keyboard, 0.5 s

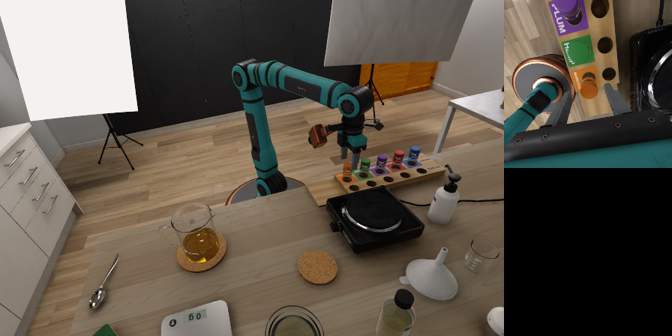R 281 589 797, 0 100 0, 23 0 -97, 60. Base. Camera 1603, -7 59 81, 99 12 0

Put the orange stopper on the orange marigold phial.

> a10 r59 w43 x1
